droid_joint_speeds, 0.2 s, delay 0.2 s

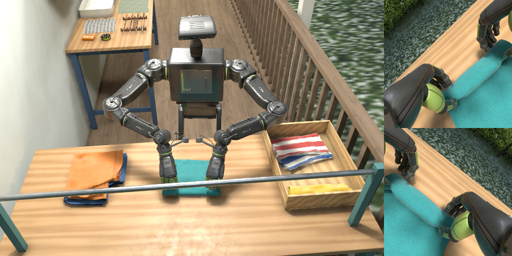R joints 81 35 -94 98 53 -58 65, 548 -85 866, -5 10 -99, 98 19 -3, 34, tips 15 22 124, 21 71 126, 4 72 125, -12 72 122, -27 74 109. L joints 77 35 -89 97 52 -61 63, 545 77 866, -6 -11 -99, -98 19 4, 34, tips 15 -22 124, 21 -71 125, 4 -71 125, -13 -72 122, -27 -74 109. Torso joints 393. Base. Camera 1587 90 2119, -75 -6 -66, -6 100 -3

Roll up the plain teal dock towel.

[0.02, -0.10, 0.02, -0.21, 0.16, -0.03, -0.16, 0.64, 0.000, 0.000, 0.000, 0.000, 0.000, 0.000, 0.000, 0.000, 0.000, 0.000, 0.000, 0.000, 0.000, 0.000, 0.000, 0.02, -0.08, 0.03, -0.19, 0.12, 0.01, -0.16, 0.64, 0.000, 0.000, 0.000, 0.000, 0.000, 0.000, 0.000, 0.000, 0.000, 0.000, 0.000, 0.000, 0.000, 0.000, 0.000, 0.000, 0.000, 0.000, 0.00]
